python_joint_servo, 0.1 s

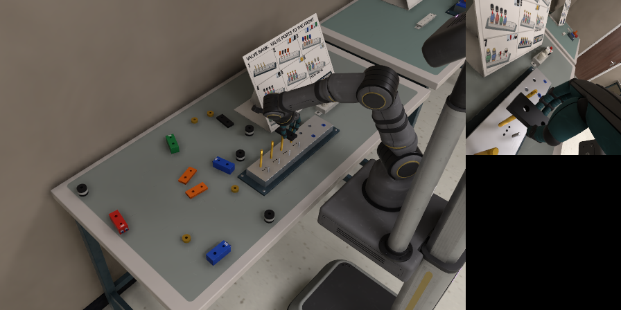R joints -53 19 -34 112 -27 68 125, 415 38 133, 2 -2 -100, -1 -100 2, 24, tips 12 20 104, 20 57 105, 5 57 105. Torso joints 585. Base. Camera -230 976 1173, 48 -51 -71, -72 -69 0
arm.servo_j([-0.931, 0.340, -0.589, 1.958, -0.471, 1.179, 2.175])
arm.gripper.move(0.024)
arm.move_thumb(0.012, 0.020, 0.104)
arm.move_index(0.020, 0.057, 0.105)
arm.move_middle(0.005, 0.057, 0.105)
torso.move(0.585)
base.move(0.000, 0.000, 0.000)

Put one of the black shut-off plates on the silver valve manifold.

arm.servo_j([-0.931, 0.357, -0.586, 1.965, -0.468, 1.160, 2.190])
arm.gripper.move(0.009)
arm.move_thumb(0.015, 0.045, 0.096)
arm.move_index(0.018, 0.044, 0.101)
arm.move_middle(0.004, 0.045, 0.100)
